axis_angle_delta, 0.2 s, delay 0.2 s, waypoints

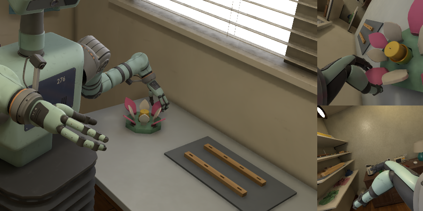R 441 -253 534, 67 64 -38, 73 -66 17, 81, tips 13 -10 103, 18 89 104, 3 90 105. L 31 704 64, 6 23 -97, -98 20 -2, 51, tips 13 -7 105, 18 -71 105, 4 -70 105. Base. Camera 852 -786 937, -43 78 -46, 85 52 9

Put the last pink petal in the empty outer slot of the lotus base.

right position: 0.0 0.0 0.0; rotation: -0.11 0.48 -0.87 0.1
left position: 0.0 0.0 0.1; rotation: -0.84 -0.54 0.06 0.6; gripper: 5.2; thumb: 0.0 0.1 0.0; index: 0.0 -0.1 0.0; middle: 0.0 -0.1 0.0
base: 0.0 0.0 0.0
